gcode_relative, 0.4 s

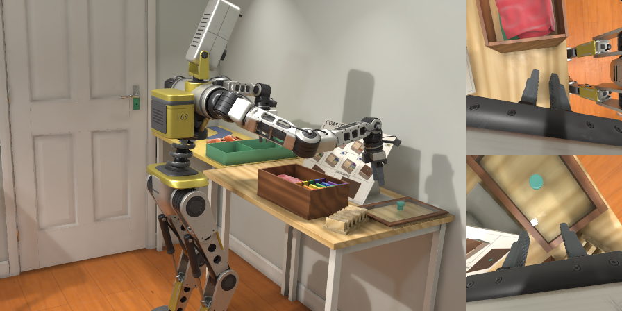R 544 -489 131, 22 -12 -97, -48 -88 0, 51. L 335 -40 208, -15 -38 -91, -95 32 3, 18. Base. Camera -922 -1793 686, 52 82 -25, 85 -53 4

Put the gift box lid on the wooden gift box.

T2 G91 G1 X-1.7 Y-0.7 Z14.2 A-5.1 B1.1 C-12.1 S18.0
